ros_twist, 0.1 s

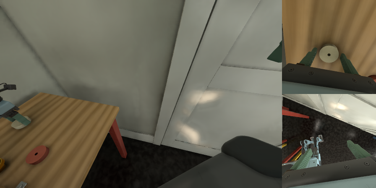R 299 -399 344, 0 0 -100, 0 -100 0, 110. L 644 415 24, 0 0 -100, -55 -83 0, 73. Base. Camera 223 -29 410, 69 -26 -68, -35 -93 0

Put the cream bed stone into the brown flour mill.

right_twist: {linear: {x: 0.000, y: 0.000, z: 0.000}, angular: {x: 0.00, y: 0.00, z: 0.00}}
right_gripper: {position: 0.110}
left_twist: {linear: {x: 0.000, y: 0.000, z: 0.000}, angular: {x: 0.00, y: 0.00, z: 0.00}}
left_gripper: {position: 0.042}
cmd_vel: {linear: {x: 0.000, y: 0.000}, angular: {z: 0.00}}
